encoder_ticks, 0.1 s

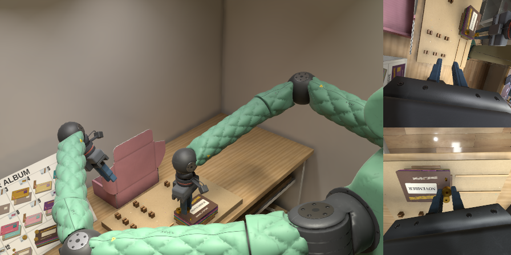R joints 95 0 -108 93 -87 71 -118, 649 274 930, 1 0 -100, -49 87 0, 21. L joints 72 59 -66 79 -70 103 -46, 809 487 1048, -28 -45 -85, -86 -27 42, 26. Torso joints 716. Camera -368 818 1942, 75 -42 -51, -50 -87 -2
3130,2048,815,3105,1063,2858,706,21,2872,2716,1296,2942,1256,3220,1529,26,716

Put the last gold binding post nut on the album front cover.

3124,2046,807,3103,1058,2850,708,0,2871,2717,1296,2943,1256,3219,1529,25,717
